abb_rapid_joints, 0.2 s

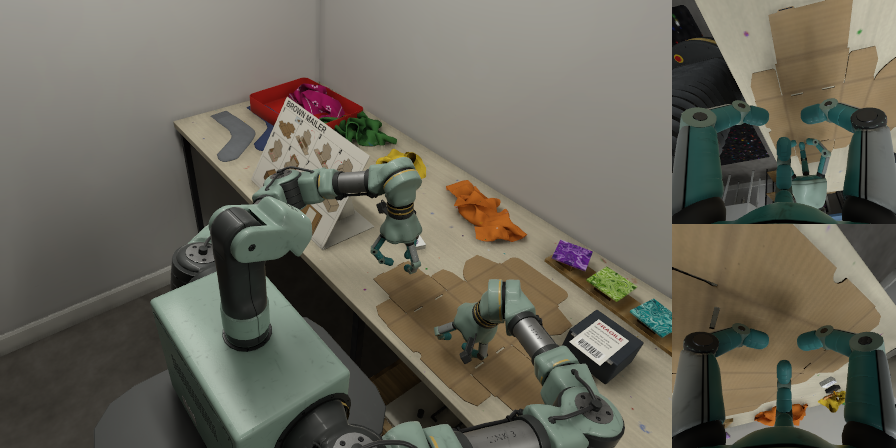R joints 83 25 -92 92 -113 74 135, 549 -13 35, 7 38 -92, -1 93 38, 34, tips 0 -27 132, 21 12 131, -21 12 131. L joints 78 37 -62 101 -142 129 32, 529 170 136, 5 -14 -99, 95 31 0, 38, tips 0 29 132, 23 -13 132, -23 -13 132. Torso joints 323. Base. Camera -149 -433 984, 48 61 -63, 80 -60 3
T_ROB_R: MoveAbsJ [83.1,25.3,-91.8,92.2,-113.0,74.5,135.2], vmax, fine, tool0;
T_ROB_R: g_MoveTo 34.3;
T_ROB_R: Set_thumb [0.0,-26.9,131.9];
T_ROB_R: Set_index [21.0,12.3,131.2];
T_ROB_R: Set_middle [-20.9,12.3,131.2];
T_ROB_L: MoveAbsJ [77.9,36.8,-62.1,100.8,-142.0,129.3,32.2], vmax, fine, tool0;
T_ROB_L: g_MoveTo 38.4;
T_ROB_L: Set_thumb [0.0,28.7,132.4];
T_ROB_L: Set_index [22.9,-13.4,131.6];
T_ROB_L: Set_middle [-22.8,-13.2,131.6];
Set_torso [323.3];
Set_base [0.0,0.0,0.0];

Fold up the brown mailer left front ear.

T_ROB_R: MoveAbsJ [83.0,25.2,-91.8,92.1,-113.0,74.4,135.1], vmax, fine, tool0;
T_ROB_R: g_MoveTo 40.2;
T_ROB_R: Set_thumb [0.0,-28.2,133.4];
T_ROB_R: Set_index [24.6,13.9,132.9];
T_ROB_R: Set_middle [-24.4,13.9,132.9];
T_ROB_L: MoveAbsJ [75.5,36.7,-60.2,100.9,-143.6,130.0,42.2], vmax, fine, tool0;
T_ROB_L: g_MoveTo 40.5;
T_ROB_L: Set_thumb [0.0,28.2,132.4];
T_ROB_L: Set_index [24.5,-14.5,132.1];
T_ROB_L: Set_middle [-24.4,-14.3,132.0];
